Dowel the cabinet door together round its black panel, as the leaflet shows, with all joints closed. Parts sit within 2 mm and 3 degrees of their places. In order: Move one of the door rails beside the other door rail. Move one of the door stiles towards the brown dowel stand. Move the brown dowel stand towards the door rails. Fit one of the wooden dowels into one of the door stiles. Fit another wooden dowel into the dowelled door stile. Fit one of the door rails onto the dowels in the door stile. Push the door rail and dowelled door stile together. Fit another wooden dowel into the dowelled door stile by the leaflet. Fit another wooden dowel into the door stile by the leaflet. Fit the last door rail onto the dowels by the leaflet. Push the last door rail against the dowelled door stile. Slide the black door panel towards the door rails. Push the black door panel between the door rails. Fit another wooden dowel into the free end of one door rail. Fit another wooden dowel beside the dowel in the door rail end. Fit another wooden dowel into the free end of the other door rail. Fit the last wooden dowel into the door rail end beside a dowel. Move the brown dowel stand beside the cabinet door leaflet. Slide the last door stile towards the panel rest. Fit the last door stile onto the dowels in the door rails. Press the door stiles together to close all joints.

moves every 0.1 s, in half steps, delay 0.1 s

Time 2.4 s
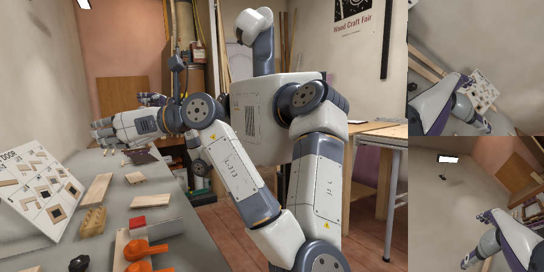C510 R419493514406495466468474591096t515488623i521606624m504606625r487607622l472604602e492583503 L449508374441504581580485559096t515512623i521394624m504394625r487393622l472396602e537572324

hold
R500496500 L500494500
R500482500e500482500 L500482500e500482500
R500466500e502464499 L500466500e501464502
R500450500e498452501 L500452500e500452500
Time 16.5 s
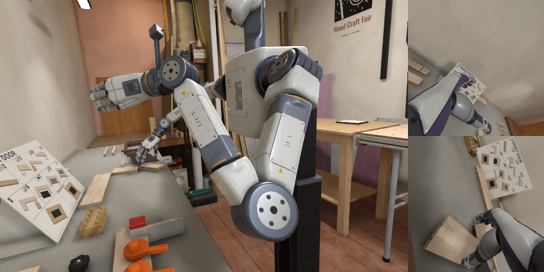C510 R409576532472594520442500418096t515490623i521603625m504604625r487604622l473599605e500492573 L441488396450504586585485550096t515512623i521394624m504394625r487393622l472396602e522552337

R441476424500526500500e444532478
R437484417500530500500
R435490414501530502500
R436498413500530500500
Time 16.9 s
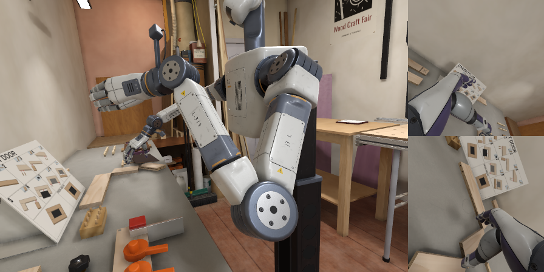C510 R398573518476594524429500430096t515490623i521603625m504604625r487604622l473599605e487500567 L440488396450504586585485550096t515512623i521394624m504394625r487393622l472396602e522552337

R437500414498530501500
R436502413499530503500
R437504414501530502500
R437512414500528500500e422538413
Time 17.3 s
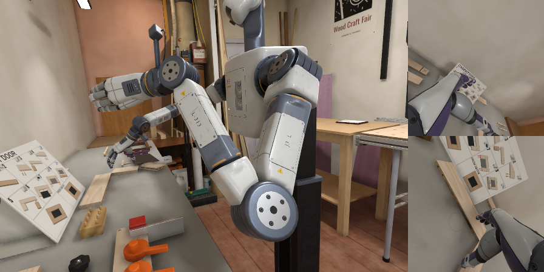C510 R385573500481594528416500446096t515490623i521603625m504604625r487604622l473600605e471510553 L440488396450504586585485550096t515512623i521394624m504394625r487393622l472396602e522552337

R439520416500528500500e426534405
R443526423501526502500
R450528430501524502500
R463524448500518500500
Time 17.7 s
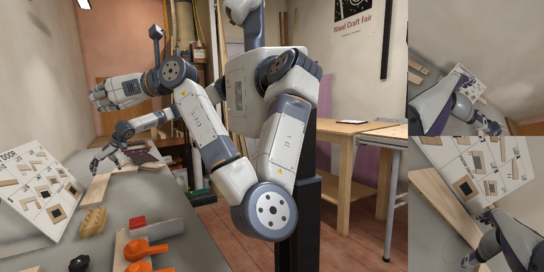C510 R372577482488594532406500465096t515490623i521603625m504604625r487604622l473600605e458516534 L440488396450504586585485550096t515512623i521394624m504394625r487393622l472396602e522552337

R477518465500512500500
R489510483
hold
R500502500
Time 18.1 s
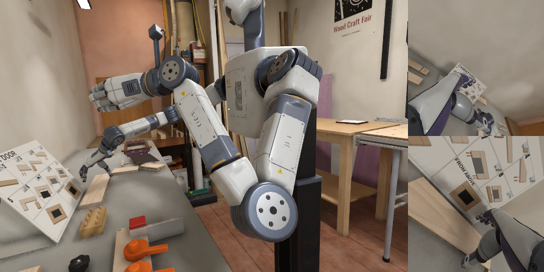C510 R368580477490594532404500471096t515490623i521603625m504604625r487604622l473600605e455518527 L440488396450504586585485550096t515512623i521394624m504394625r487393622l472396602e522552337

hold
hold
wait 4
R494518499502498499500
R489536498502496499500
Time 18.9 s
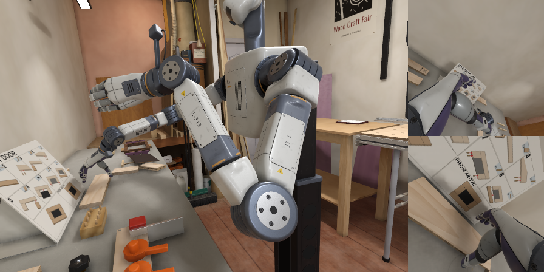C510 R368581477490594533405500470096t515490623i521603625m504604625r487604622l473600604e455519526 L440488396450504586585485550096t515512623i521394624m504394625r487393622l472396602e522552337

R492548498
R496544501
R500536500
R500524500
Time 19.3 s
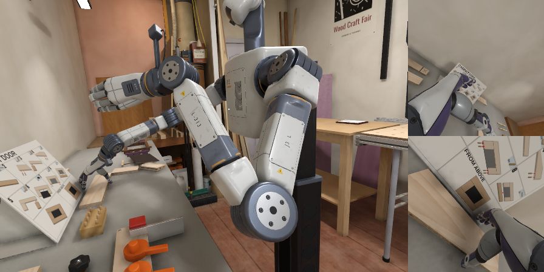C510 R367590477490594533405501469096t515490623i521603625m504604625r487604622l473600604e455523523 L440488396450504586585485550096t515512623i521394624m504394625r487393622l472396602e522552337

R500512500
Rt500500501
hold
Rt500509501i500495500m500493500r500495500l500494503
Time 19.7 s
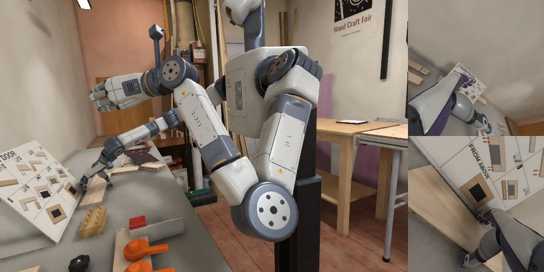C510 R367591477490594533405500469096t515490623i521602625m504604625r487604622l473601604e455523523 L440488396450504586585485550096t515512623i521394624m504394625r487393622l472396602e522552337

Rt500515501i500488500m500487500r500489500l500489505
Rt500514500i500488500m500487500r500489500
Rt500501500i500501500m500499500r500492500l500498501
Rt500508501i500499501m500501500
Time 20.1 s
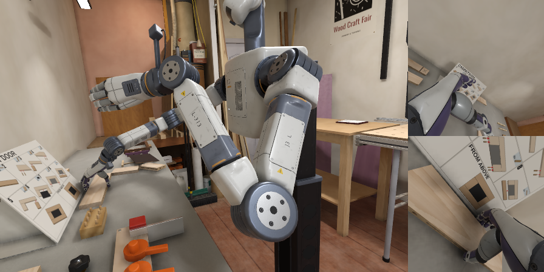C510 R367591477489594533405500469079t515500624i521595626m504594625r487592622l472591608e455523523 L440488396450504586585485550096t515512623i521394624m504394625r487393622l472396602e522552337

Rt501522500i500491501m500497500
Rt502534498i500483501m500492500
Ri500484501m500491500
Rt501532496i499480500m500488500r500497500l500497501
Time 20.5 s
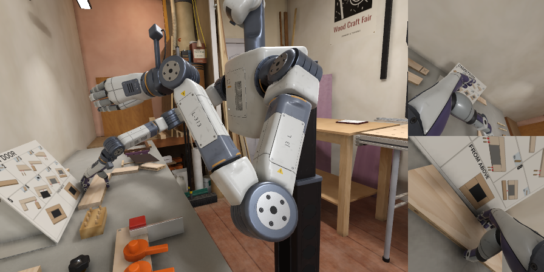C510 R367591477489594533405500469073t516506625i521594626m504594625r487591622l472593608e455523523 L440488396450504586585485550096t515512623i521394624m504394625r487393622l472396602e522552337

Rr500496500
Rm501487499
Rr500499500
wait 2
R503476501
R506454501500496500500e497474521
R518438502498488501500
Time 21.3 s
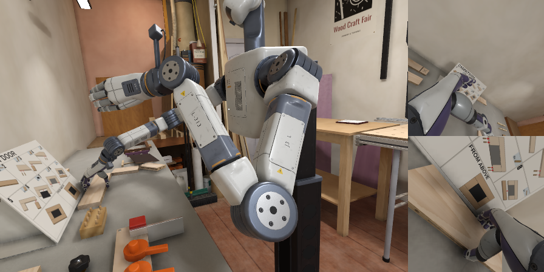C510 R367589477489594533405500468073t516506625i521593626m504594625r487589622l472590609e455521524 L440489396450504586585485550096t515512623i521394624m504394625r487393622l472396602e522552337

R541440504497480499500
R562446506498472501500
R572452507498466501500
R579460507498462501500t499531496i500480500m500488499r500499500
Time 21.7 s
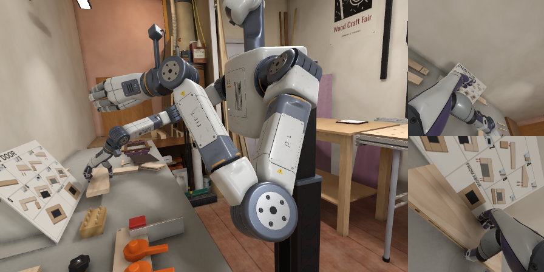C510 R378577478482594529413499451073t516506625i521593626m504594625r487589622l472590609e460516538 L440488396450504586585485550096t515512623i521394624m504394625r487393622l472396602e522552337

R578464501497460499500
R573472494498460501500
R567478489500460500500
R561486483500462500500
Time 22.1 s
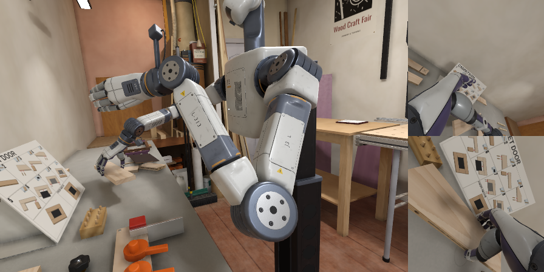C510 R393571477474594523430498429073t514506625i521593626m504594625r487588622l472590609e468511550 L440488396450504586585485550096t515512623i521394624m504394625r487393622l472396602e522552337

R558490478500462500500
R557496474500462500500e513478520
R554498469500462500500e509484513
R551498461500462500500t502531496e503492505
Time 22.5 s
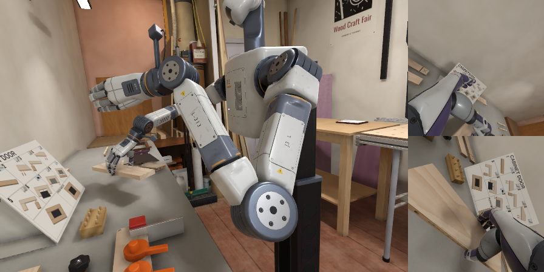C510 R403570472469594516449498414073t514506625i521593626m504594625r487588622l472590609e471507554 L440488396450504586585485550096t515512623i521394624m504394625r487393622l472396602e522552337

R549502455499460498500e498500497
R544506451500460500500e489498491
R539510447500462500500
R536518439502462499500
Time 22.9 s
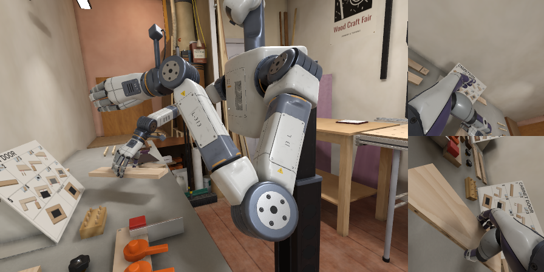C510 R412571463465594507474498403073t515506625i521593626m504594625r487588622l472590609e470507553 L440489396450504586585485550096t515512623i521394624m504394625r487393622l472396602e522552337

R535526430502462499500
R531536424502460499500
R527542422502462499500
R525544426501464497500
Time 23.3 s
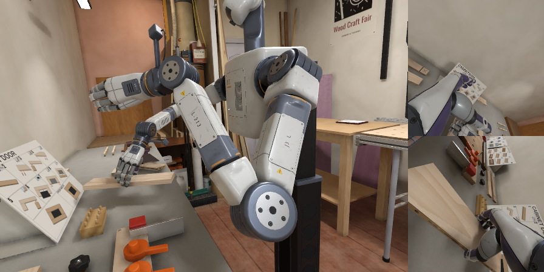C510 R419579446465594498505500400073t515506625i521593626m504594625r487588622l472590609e463512544 L440488396450504586585485550096t515512623i521394624m504394625r487393622l472396602e522552337

R520546436501470497500
R512544461500482500500
R506542484
R502532499
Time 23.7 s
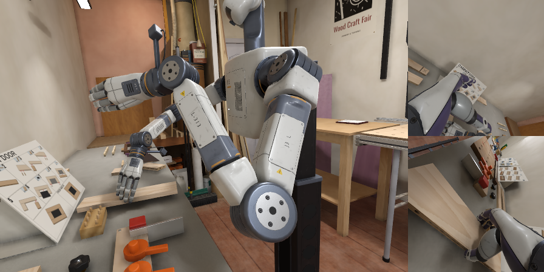C510 R422588436467594494520500402073t515506625i521593626m504594625r487588622l472590609e459517535 L440489396450504586585485550096t515512623i521394624m504394625r487393622l472396602e522552337

R501522502t502524498i499485500m500491499
R500510500t500508500i500495500m500497500
Rt500499500i500501500m500501500r500501500l500501500
Rt500497500i500503500m500503500r500504500l500503499
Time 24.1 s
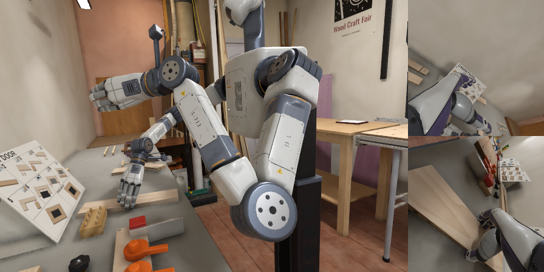C510 R422591437467594493519500402075t515504625i522594626m504594625r487588621l472590609e459518535 L440488396450504586585485550096t515512623i521394624m504394625r487393622l472396602e522552337

Rt500496500i500502501m500505500r500506500l500505498
Rt500488499i500510499m500511500r500514500l500509496
Rt500488499i500507499m500507500r501510500
Rt500492499m500503500r500508500l500507497
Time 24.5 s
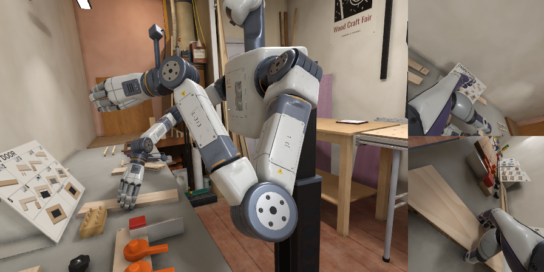C510 R422591437467594493519500402096t515493624i522603625m504604625r487601622l473598606e459518535 L440488396450504586585485550096t515512623i521394624m504394625r487393622l472396602e522552337

Rr500503500l499505497
Rr500502500
hold
Rl500501500
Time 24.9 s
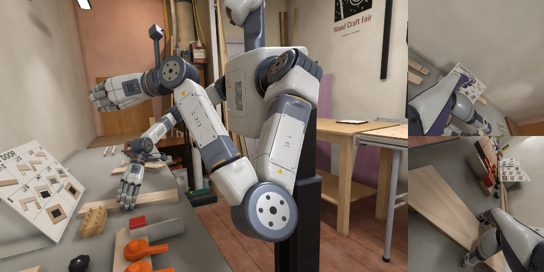C510 R422591437467594493519500402096t515490624i522603625m504604625r487603622l472602603e459518535 L440488396450504586585485550096t515512623i521394624m504394625r487393622l472396602e522552337

hold
hold
R500476500
R499450498t500507501i499494501m500495500r500495500l500496502e494474506
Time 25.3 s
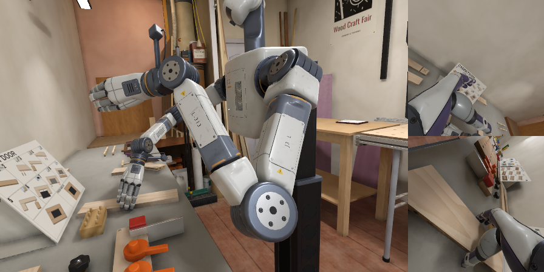C510 R422590437467594493519500402096t515491624i522603625m504604625r487604622l472603603e459518535 L440488396450504586585485550096t515512623i521394624m504394625r487393622l472396602e522552337

R496438491500508500500i499493501e492468506
R493446483500518500500m500495500r500495500e491480497
R489458476500528500500t499504500i500496500m500495500r500495500
R484464470500536500500t499499500i500501500m500499500l500497502
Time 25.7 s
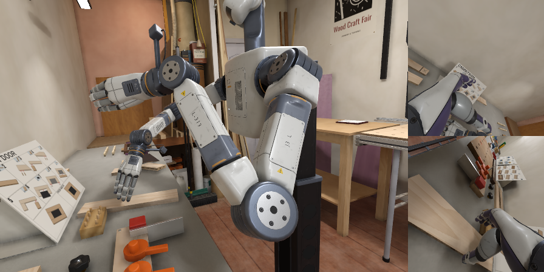C510 R420579434466594497508500400084t515498625i521596626m504597625r487597622l472599605e457514535 L441488396450504586585485550096t515512623i521394624m504394625r487393622l472396602e522552337

R481470465500540500500t500508501i500497500m500498500
R483476463500538500500t500501500i500499500m500498500l501500500
R481482465500538500500t500510501i500496501m500497500l500499500
R480488467500540500500t501519500i500491501m500493500
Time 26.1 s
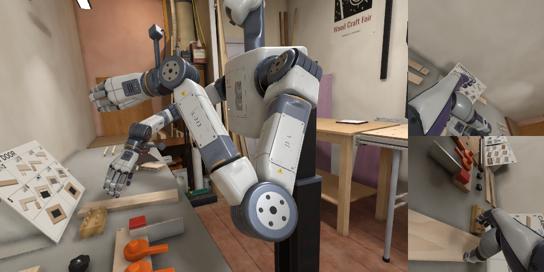C510 R417574428467594505484500401078t515502625i521594626m504595625r487595622l472596606e454517527 L440488396450504586585485550096t515512623i521394624m504394625r487393622l472396602e522552337

R482494466501540502500t500497499i500500499m500499500
R482498466501540502500t500500499i500500499m500498500
R482500466500538500500t500487499i500506499m500503500l501498501
R482502466500538500500t500493499
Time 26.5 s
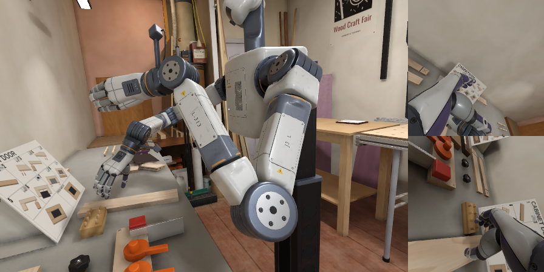C510 R413573421470594516454500411071t515506625i521592626m504592625r487595622l472595607e452522516 L440488396450504586585485550096t515512623i521394624m504394625r487393622l472396602e522552337

R482500466501538502500
R482500466501540502500l500501500
R482502466501540502500e493508432
R480504467500538500500e495506431
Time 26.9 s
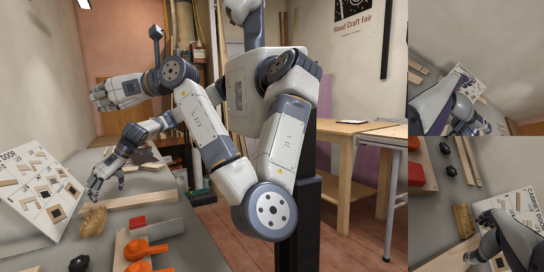C510 R409573414476594524431501427079t515500624i521594626m504594625r487595622l472595607e450525503 L440488396450504586585485550096t515512623i521394624m504394625r487393622l472396602e522552337

R479506466501538502500e498506429
R479514466500538500500e501510427
R479516466499538503500
R480518467501538502500
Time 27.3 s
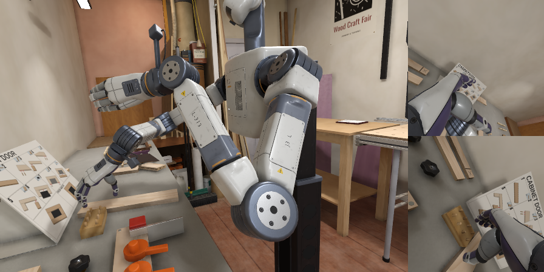C510 R406575409482594529416501446079t515500624i521594626m504594625r487595622l472595607e450527488 L440488396450504586585485550096t515512623i521394624m504394625r487393622l472396602e522552337

R485518471501534502500
R487514477500528500500
R492508488
hold
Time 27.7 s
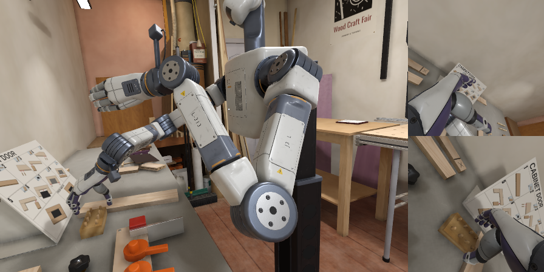C510 R403578403489594532406501466079t515500624i521594626m504594625r487595622l472595607e452528477 L440488396450504586585485550096t515512623i521394624m504394625r487393622l472396602e522552337

R500500500
hold
hold
hold
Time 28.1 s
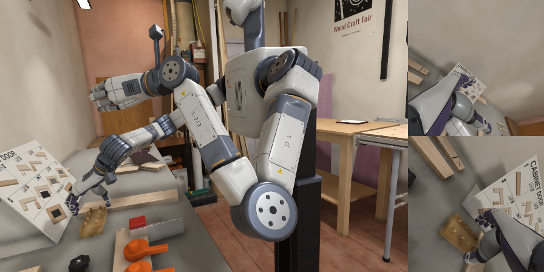C510 R403578403489594532406500466079t515500624i521594626m504594625r487595622l472595607e452528477 L440488396450504586585485550096t515512623i521394624m504394625r487393622l472396602e522552337

hold
R500500500500502500500
hold
hold
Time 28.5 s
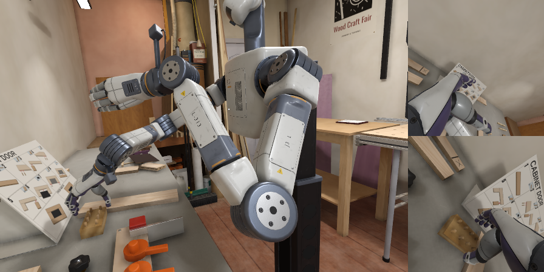C510 R403578403489594532406500467079t515500624i521594626m504594625r487595622l472595607e452528477 L440488396450504586585485550096t515512623i521394624m504394625r487393622l472396602e522552337

hold
R500518500
R497536499
R497546499
R499544498
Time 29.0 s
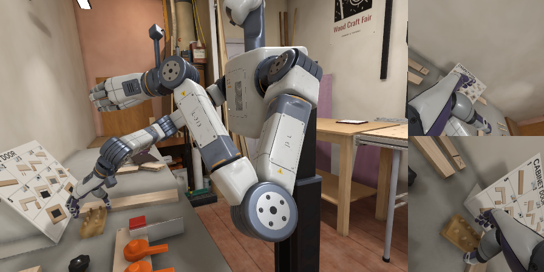C510 R402584403489594532406500467079t515500624i521594626m504594625r487595622l472595607e454530476 L440488396450504586585485550096t515512623i521394624m504394625r487393622l472396602e522552337

R500536500
R500526500
hold
hold
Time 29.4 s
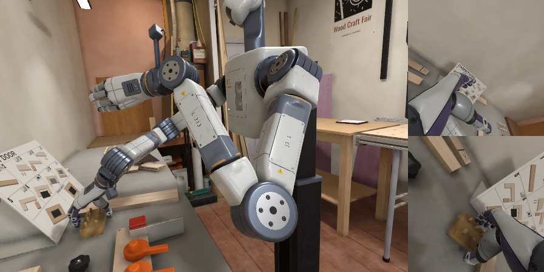C510 R402590403489594533406500467079t515500624i521594626m504594625r487595622l472595607e455532475 L440488396450504586585485550096t515512623i521394624m504394625r487393622l472396602e522552337

hold
R500500500t500513500i500489500m500488500r500488500l500489502
hold
Rt500512500i500490500m500488500r500489500
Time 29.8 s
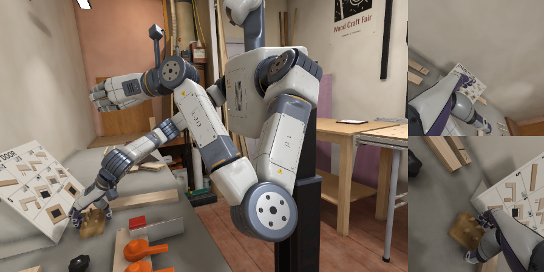C510 R402590403489594532406500467061t515509624i521585626m504585625r488586622l473586609e455532475 L440488396450504586585485550096t515512623i521394624m504394625r487393622l472396602e522552337

Rt500499500l500495500
Ri500496500m499500500r500495500
Rt500507500i500498500m500499500l500497500
Rt501522498i500492499m500497499
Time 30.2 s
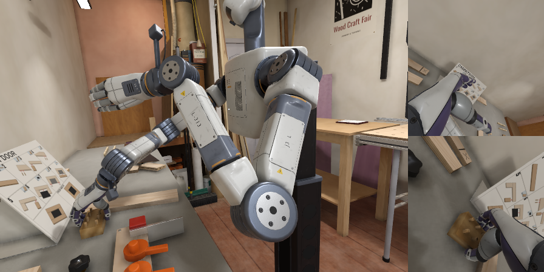C510 R402590403489594532406500467058t515508624i521581626m504582626r487580622l473581609e455532475 L440488396450504586585485550096t515512623i521394624m504394625r487393622l472396602e522552337

Rt502534494i500486498m500492498r500497499
R500492500t502534493i500484498m500491498r500495499
R499476498t502534492i500481497m500488498l500497500
R499462498t501533492e489480505
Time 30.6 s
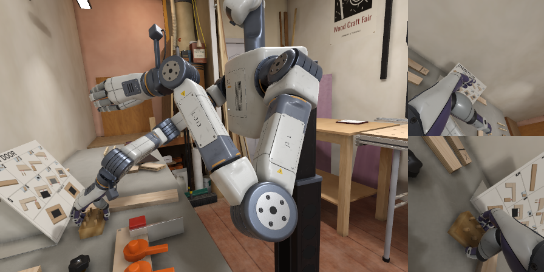C510 R402588403489594532406500467054t516512625i521582626m504582625r487581622l473580609e455532475 L440489396450504586585485550096t515512623i521394624m504394625r487393622l472396602e522552337

R500458500t500531493i500482497m500489498r501495500
R500462500t500528494i500484497m501490498r501496500
R500470500t499525495i500486498m501491498
R500482500t499523496i500488499m500492499
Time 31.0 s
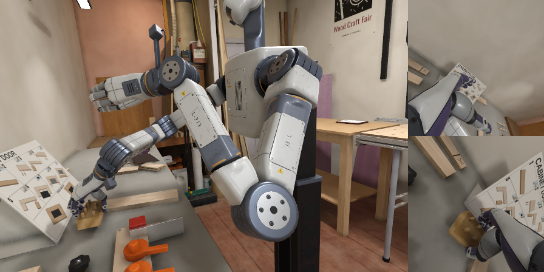C510 R402580403489594532406500467055t516512624i521581625m504581625r488581622l473578609e453528476 L440488396450504586585485550096t515512623i521394624m504394625r487393622l472396602e522552337

Rt499521497i500489499m500493499r500497499
Rt499520497
Rt498519497i500490499
Rt498520497i500489499
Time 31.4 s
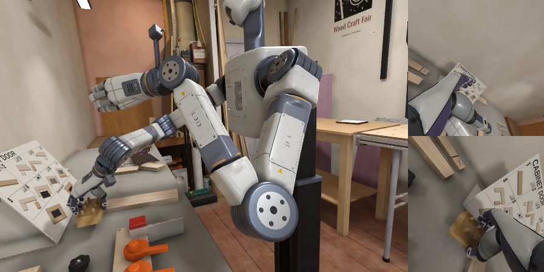C510 R402580403489594532406500467055t516512624i521581625m504581625r488581621l473578609e453528476 L440488396450504586585485550096t515512623i521394624m504394625r487393622l472396602e522552337

Rt499522497i500488499r500497500
Rt499523497m500492499
Rt500524496
Ri499487498
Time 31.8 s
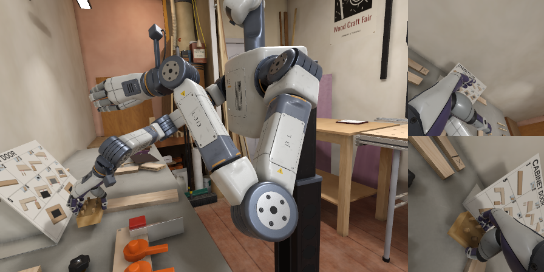C510 R402580403489594532406500467055t515512624i521581625m504581626r488581622l473578609e453528476 L440488396450504586585485550096t515512623i521394624m504394625r487393622l472396602e522552337

hold
hold
R489496527
R475494556
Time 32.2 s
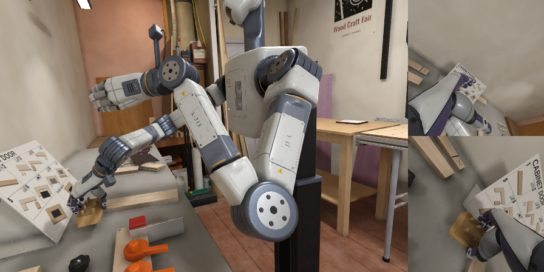C510 R401579406489594533406500467055t515511624i520581625m504581626r487581622l473577609e453528477 L440488396450504586585485550096t515512623i521394624m504394625r487393622l472396602e522552337

R459494586500502500500
R453494595e487488581
R452494600500502500500
R452492600
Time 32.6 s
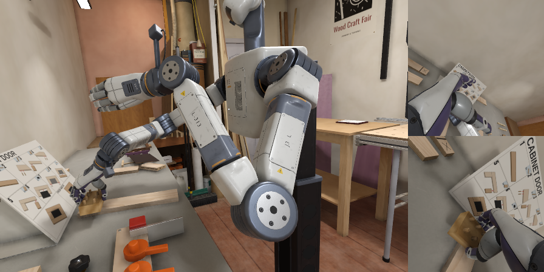C510 R393578423489594533405500468055t515511624i520581625m504581626r487581622l473577609e450527493 L440488396450504586585485550096t515512623i521394624m504394625r487393622l472396602e522552337

R452494600500502500500
R451496603
R452498605500502500500e506484573
R453498602e507482568
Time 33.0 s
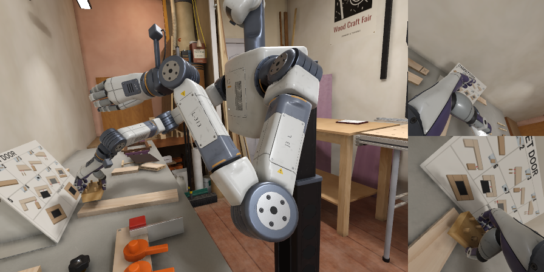C510 R383578444489594533405500468055t515511624i520581625m504581626r487581622l473577609e451525509 L440488396450504586585485550096t515512623i521394624m504394625r487393622l472396602e522552337

R450498601500502500500e508482562
R450500601e512486557
R450498601499502503500e511486553
R451498603e514488549
